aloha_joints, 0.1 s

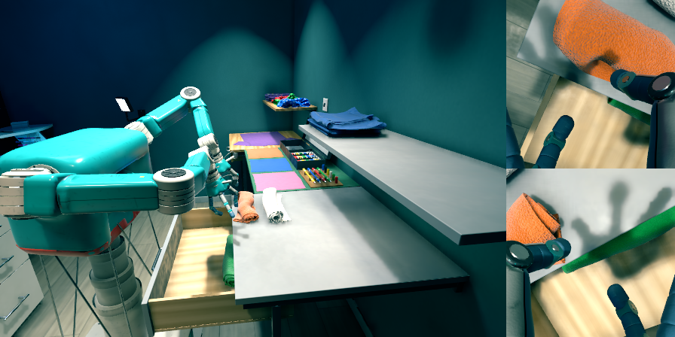R joints 91 12 -74 90 64 -89 -105, 442 78 839, 36 3 -93, -87 -35 -35, 48, tips 0 -31 123, 96 0 109, 0 31 123, -96 0 108. L joints 115 76 -124 133 -113 52 75, 425 292 839, 37 3 -93, 92 -19 36, 48, tips 0 31 124, 97 0 108, 0 -31 123, -96 0 109. Torso joints 336. Base. Camera 580 -790 1298, -4 94 -33, 100 3 -3
[2.014, 1.328, -2.163, 2.324, -1.974, 0.908, 1.316, 0.38, 0.000, 0.031, 0.124, 0.097, 0.000, 0.108, 0.000, -0.031, 0.123, -0.096, 0.000, 0.109, 1.593, 0.211, -1.295, 1.577, 1.118, -1.556, -1.827, 0.38, 0.000, -0.031, 0.123, 0.096, 0.000, 0.109, 0.000, 0.031, 0.123, -0.096, 0.000, 0.108, 0.336, 0.000, 0.000, 0.000]

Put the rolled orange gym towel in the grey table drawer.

[1.972, 1.422, -2.147, 2.241, -1.919, 0.880, 1.119, 0.39, 0.000, 0.031, 0.123, 0.097, 0.000, 0.108, 0.000, -0.031, 0.123, -0.096, 0.000, 0.109, 1.632, 0.095, -1.290, 1.365, 1.122, -1.519, -1.903, 0.38, 0.000, -0.030, 0.123, 0.096, 0.000, 0.108, 0.000, 0.031, 0.123, -0.095, 0.000, 0.109, 0.335, 0.000, 0.000, 0.000]
